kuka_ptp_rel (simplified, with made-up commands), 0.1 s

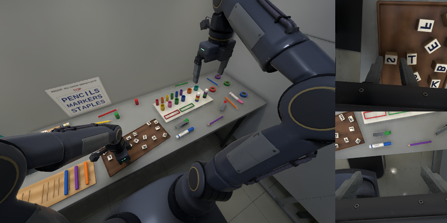R joints 27 -3 23 73 -19 107 -11, 336 -365 377, 0 0 -100, 0 -100 0, 110. L joints -55 33 -27 120 -4 40 129, 332 42 43, 0 0 -100, 100 10 0, 31. Torso joints 437. Base. Camera 40 -37 648, 58 -30 -76, -46 -89 0

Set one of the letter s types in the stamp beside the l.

L: PTP_REL {A1 0.30, A2 0.59, A3 0.14, A4 0.26, A5 0.17, A6 -0.87, A7 -0.16}
